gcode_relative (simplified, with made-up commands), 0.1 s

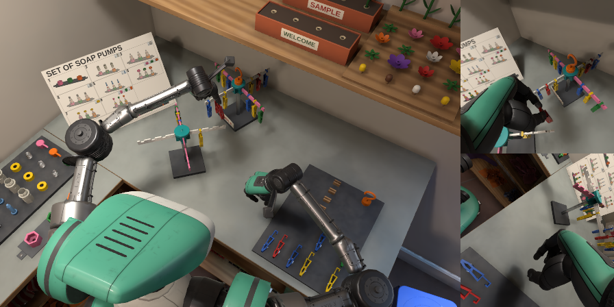R 459 -135 128, 13 -19 -97, 10 98 -18, 10, tips 15 29 124, 15 64 126, 7 43 74, -10 40 66, -21 39 60. L 684 96 276, 19 -34 -92, -66 -74 13, 0, tips 17 -36 124, 16 -58 125, 7 -45 62, -10 -43 55, -22 -42 50. Base. Camera -103 -246 1181, 54 20 -82, 35 -94 0

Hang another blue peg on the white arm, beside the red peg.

T1 G91 G1 X-18.7 Y-11.2 Z-11.0 A3.6 B7.8 C-2.5 S9.5
T2 G91 G1 X-1.9 Y6.3 Z-12.1 A2.7 B0.5 C-3.0 S0.0
T2 M100 (thumb) -1.3 0.2 -0.9
